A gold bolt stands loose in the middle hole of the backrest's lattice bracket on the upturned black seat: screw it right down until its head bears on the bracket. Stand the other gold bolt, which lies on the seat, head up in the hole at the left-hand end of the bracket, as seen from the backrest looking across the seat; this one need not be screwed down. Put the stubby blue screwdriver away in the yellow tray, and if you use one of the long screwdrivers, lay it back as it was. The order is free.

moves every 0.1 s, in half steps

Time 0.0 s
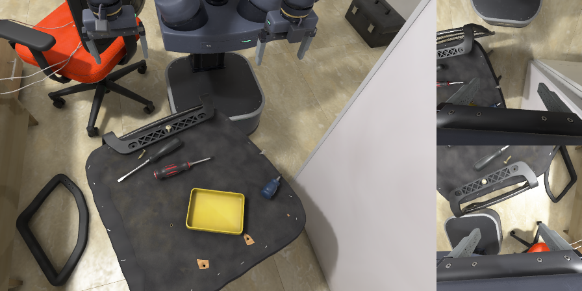C559 R443626389500600500403500475110e434527456 L547622390500600500597500525110e575531457

R500498502500500500460 L500498502
R511502495500502500460
R526508485500506498460
R552516468498514498460
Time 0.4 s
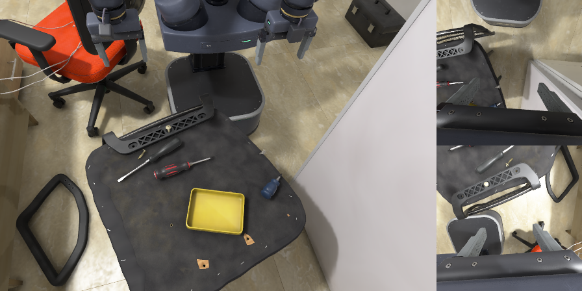C559 R447627386501600500402501478080e435528453 L547622390500600500597500525110e575531457

R576524453498520496460
R591530445498524496473 L502500502
R596532439499526494500
R598532437497526494500
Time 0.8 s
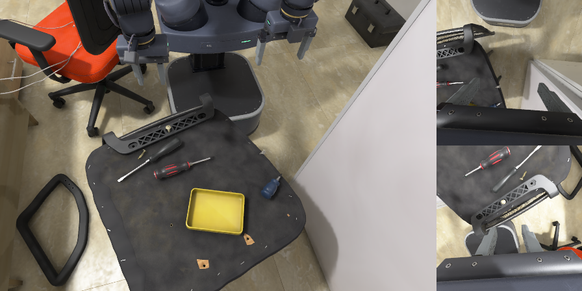C559 R466634374504600499400504496046e438531437 L547622391500600500597500525110e575531457

R600534438497526494500
R598532439497526494500
R598532439497526494500
R600534436497526494500
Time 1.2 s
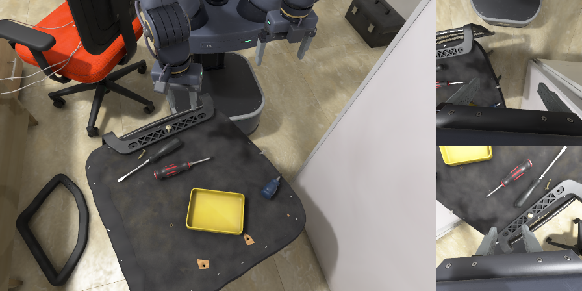C559 R487641360508600497401508515046e448537420 L547622391500600500597500525110e575531457

R598534435499526494500
R596532437499526494500
R598532437497528494500
R598532437497528496500
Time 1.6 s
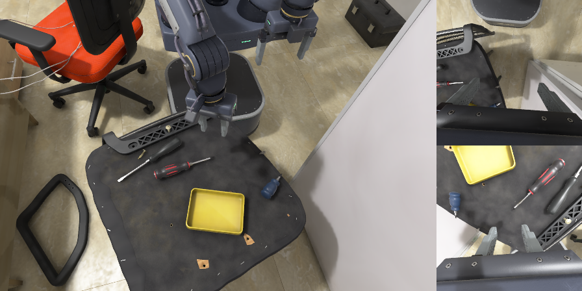C559 R508649347511599494407512534046e463547407 L547622391500600500597500525110e575531457

R598532437497526496500
R598532437497526494500
R596532435497526494500
R596532435497526494500
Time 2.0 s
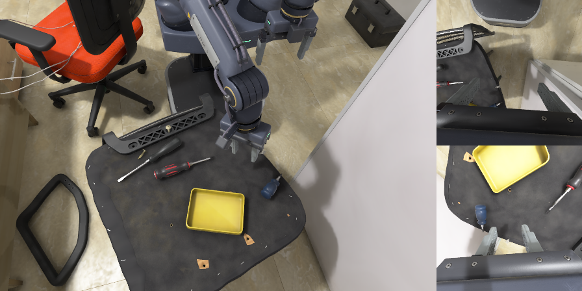C559 R529656333513599491416516551046e479561398 L547622391500600500597500525110e575531457

R596532437497526494500
R577524447497522496500
R555518462497514496500
R529508479498508498500
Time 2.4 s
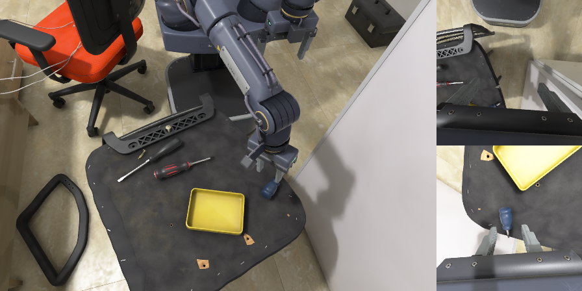C559 R544661323514598488424519562046e494579393 L547622391500600500597500525110e575531457

R511502491
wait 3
R500498502
hold
R500496502
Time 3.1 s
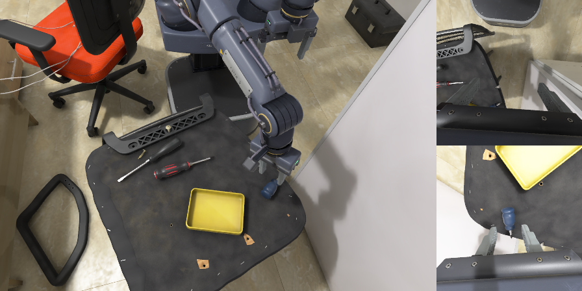C559 R544661323514598488424519563046e495582393 L547622391500600500597500525110e575531457

hold
hold
hold
R502512502
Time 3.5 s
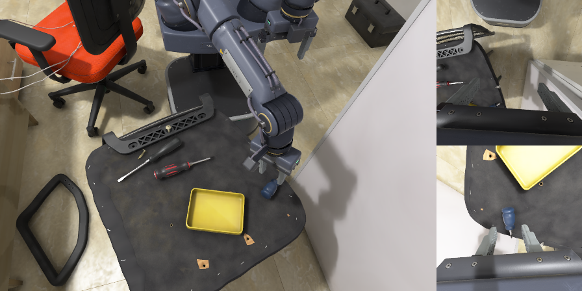C559 R545661323514598488424519563046e495581393 L547622391500600500597500525110e575531457

R502528500498502500500
R504548497
R509562495500502500500
R509562495
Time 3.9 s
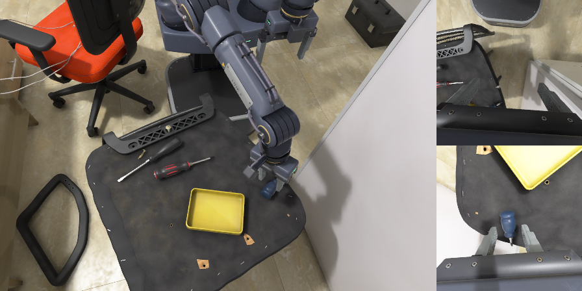C559 R546672322514598488425519564046e497588392 L547622391500600500597500525110e575531457

R506550497500502498500
R504534497
R502522498
R500510500
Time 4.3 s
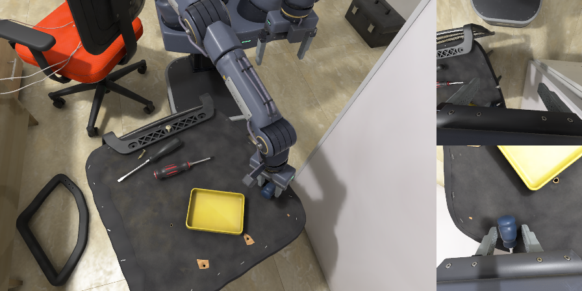C559 R547679321515598488426519564046e499597391 L547622391500600500597500525110e575531457

hold
hold
R500498502500500500460
R500498502500500500460
R500498502500500500460
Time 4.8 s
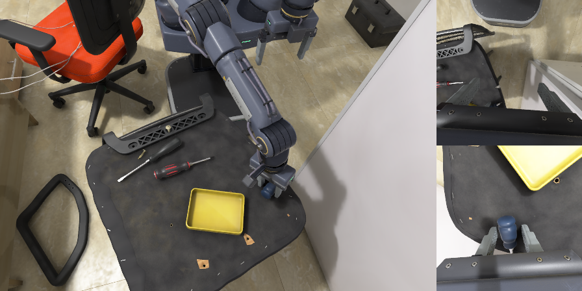C559 R547680321515598488426519564046e499597391 L547622391500600500597500525110e575531457

hold
R500498502500500500460
R500498502500500500469
hold
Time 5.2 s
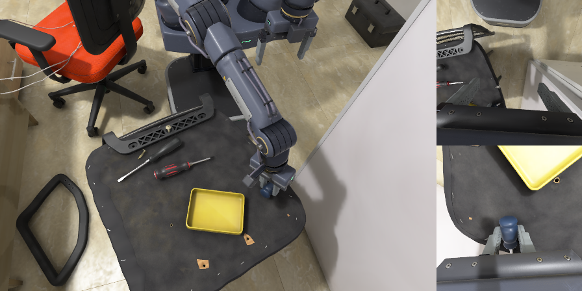C559 R547680321515598488426519564030e499597391 L547622391500600500597500525110e575531457

hold
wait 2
R500478502 L490500499495496505460
R498456504 L478502495493490511460
R486432514504508500500 L461504491487480521460
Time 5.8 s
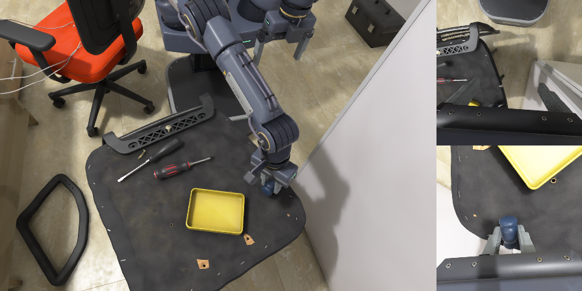C559 R547674321515598488426519565030e498594392 L544622390495600497595506530110e575531457

R470424529512518503500 L447506488481472528500
R448428550522532505500 L439508485478470532460
R429442570530546504500 L435508484476468533460
R418450581534552504500 L436506482476468533460
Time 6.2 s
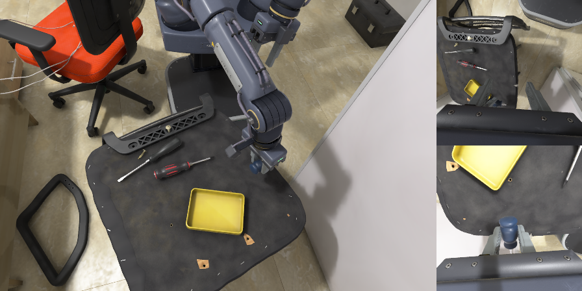C559 R535660332511599501446505584030e492576394 L532624386475594477582533547056e576530460

R418450583536554506500e440430513 L437504484476468535463
R417450585537556507500e440438515 L438506482478468536500
R418450583538554505500 L440506483478468534500
R417448585538556505500 L438504482476468533500
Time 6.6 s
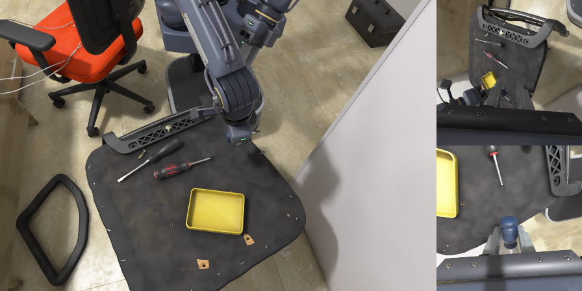C559 R518650350512597522482480596030e479560398 L519626382461581455558559557026e575530461

R417448585537556507500 L439502485476468535500
R419448583537554507500 L443502485476468535500
R422448581538554505500 L447504486478470532500
R424450579536554504500 L459502489483478524500
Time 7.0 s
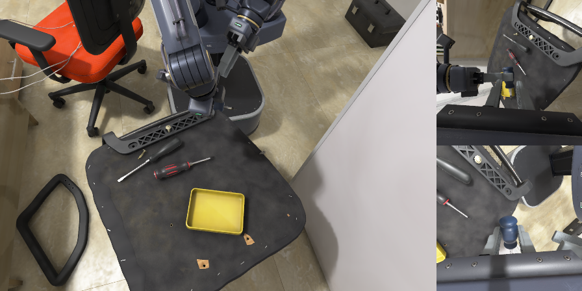C559 R501639367521589540521456587030e466549405 L507627378457562434529578555026e566530457

R428452576534552504500 L475500493488486515500
R447462558528538505500 L488498499495494507500
R465474538520524502500
R484488518510512501500
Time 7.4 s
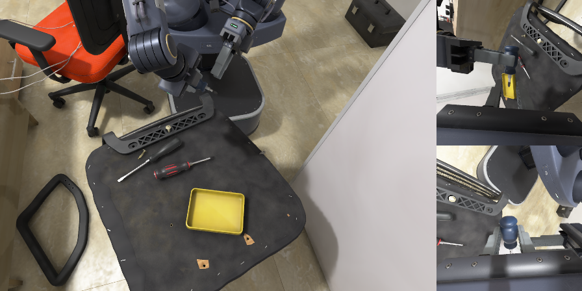C559 R491632377530582549542443570030e457542413 L505627378457558431523581554026e563531454

R493494507
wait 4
L502498502
hold
hold
hold
L498502500
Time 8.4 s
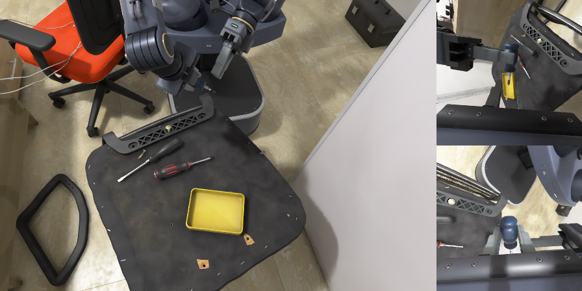C559 R491632377530582549543443570030e456542413 L505627378457558431523581554026e563531454

L495506493
L490512485
L487518478
L483522474
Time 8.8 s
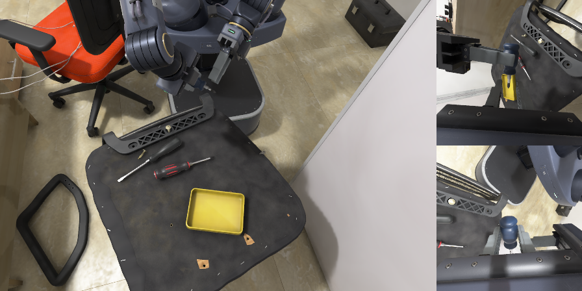C559 R491632377530582549543443570030e456542413 L503629375457558431523581554026e561533450

L483520474
L488514482
L493508491
hold
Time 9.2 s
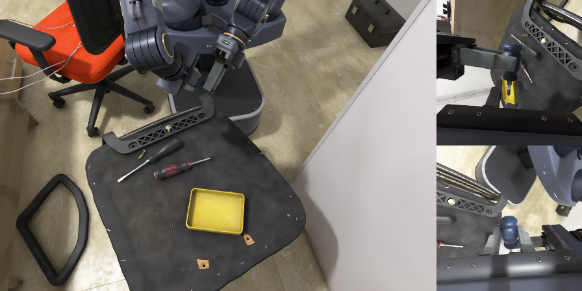C559 R491632377530582549543443570030e456542413 L500633370457558431523581554026e558537445

L500500500
L500500502498500500474
hold
hold
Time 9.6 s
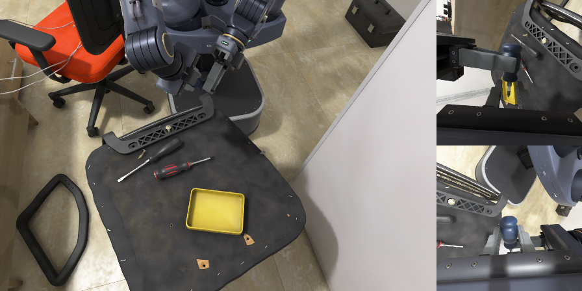C559 R491632377530582549543443570030e456542413 L500633370457557430523582553020e558537445

hold
L502498502
hold
R500498502500500502514 L502498502500500500500
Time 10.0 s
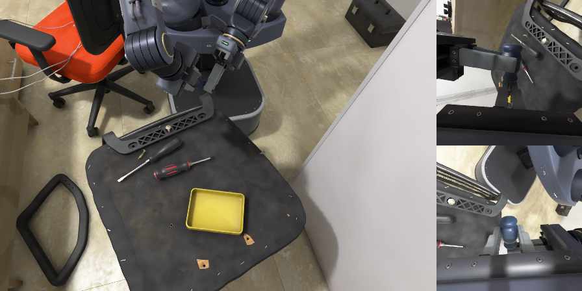C559 R491632378531582548543443570030e456542413 L500633370457557430523582553004e558537445

hold
hold
hold
hold
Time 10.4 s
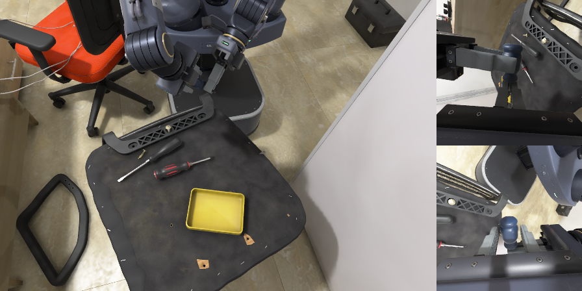C559 R491632378530582548543443570044e456542413 L500633370457557430523582553004e558537445

hold
R502498500 L500498502502498504500
R502494496 L500498502512486518500
R503488490 L500498502522472535500
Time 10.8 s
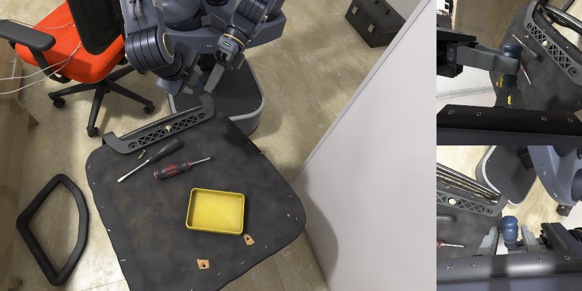C559 R491632377530582548543443570044e456542413 L500633370457558431512580559004e559537444

R506482485 L500498500530458550500
R510480481 L502498502535452559500
R515480480 L502498502540446565500
R519484480 L502498502542446568500
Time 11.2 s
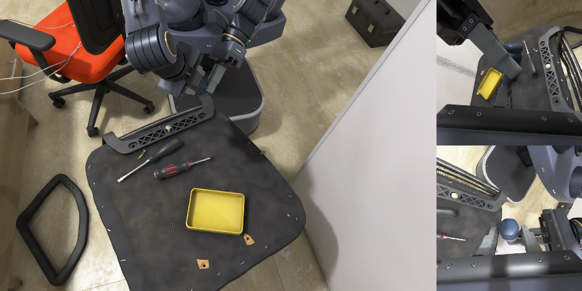C559 R493628372530582548543443570044e458543412 L500633370457558430457555572004e566540441

R522488481 L500498502542446568500
R524492481 L500498500539448563500e534520482
R522494485 L500498502532454554500
R517496490 L500498502525464543500
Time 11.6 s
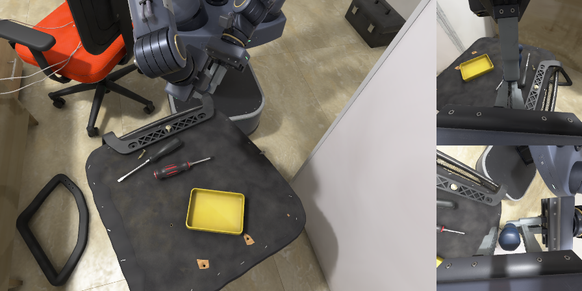C559 R498626368530582549543443570044e461545409 L500633370457557430418509557004e573544438

R511496495 L502498502515480526500
L502498500505494509500
L500498502
hold
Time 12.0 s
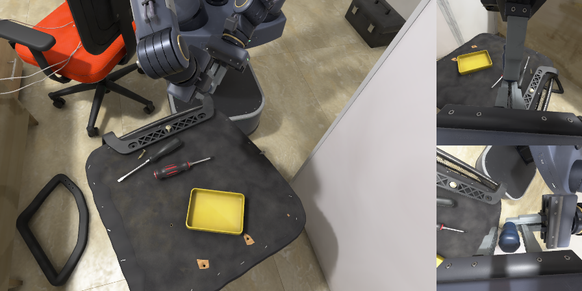C559 R498626368530582548543443570044e462546408 L500633370457557430415500553004e576545436

L500498502500500500500
R500500502500500500460
R500500502500500500460
R500498502500500500460
R502498502
